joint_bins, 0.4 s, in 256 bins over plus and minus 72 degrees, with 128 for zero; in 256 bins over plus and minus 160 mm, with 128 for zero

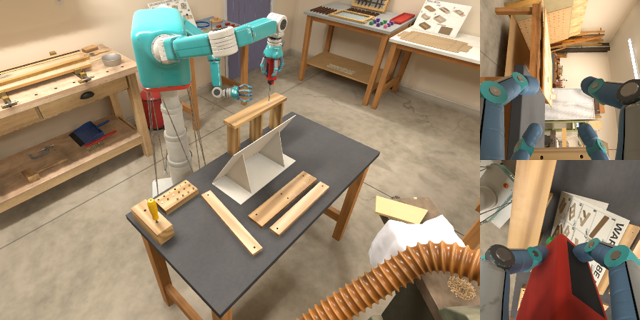R joints 96 75 -85 92 -71 91 -56, 475 -360 444, -2 0 -100, 4 -100 0, 35, tips 0 -23 122, 25 0 122, 0 25 123, -24 0 122. L joints 56 14 -128 67 141 84 -166, 506 97 98, 96 -29 2, 19 68 71, 56, tips 0 34 123, 34 0 123, 0 -35 123, -35 0 123. Torso joints 593. Base. Camera 36 -1601 1033, 18 74 -65, 97 -23 1

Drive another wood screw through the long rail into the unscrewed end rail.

128 128 128 128 128 128 128 40 128 128 129 128 128 128 128 128 128 128 128 128 128 128 128 128 128 128 128 112 128 128 128 128 128 128 128 128 128 128 128 128 128 145 122 148
